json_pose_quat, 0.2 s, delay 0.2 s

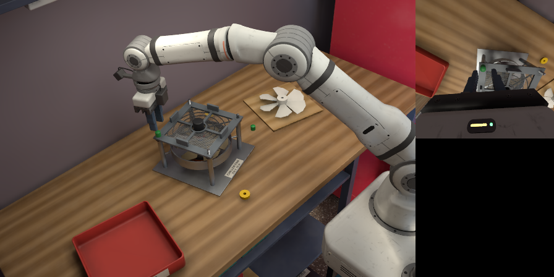R 656 321 183, 0 0 -100, 48 -88 0, 30. Camera -188 773 941, 60 -44 -66, -66 -75 -9
{"arm": {"position": [0.656, 0.321, 0.183], "rotation": [0.001, 0.969, 0.248, 0.000], "gripper": 0.030}}

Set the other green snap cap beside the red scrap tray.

{"arm": {"position": [0.654, 0.325, 0.183], "rotation": [-0.003, 0.968, 0.251, -0.002]}}
